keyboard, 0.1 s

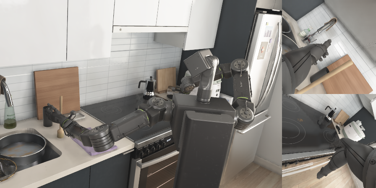R 309 616 1620, 0 100 0, 0 0 100, 81, tips 13 -10 103, 18 89 104, 3 90 105, -11 90 102, -24 88 86. L -400 632 1432, -21 -23 95, 98 0 21, 0, tips 54 -81 67, 19 -68 88, 4 -71 93, -11 -66 89, -26 -58 77. Camera 1739, 4 33 94, 99 -11 0

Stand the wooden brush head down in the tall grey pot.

L> d1 r1 w7
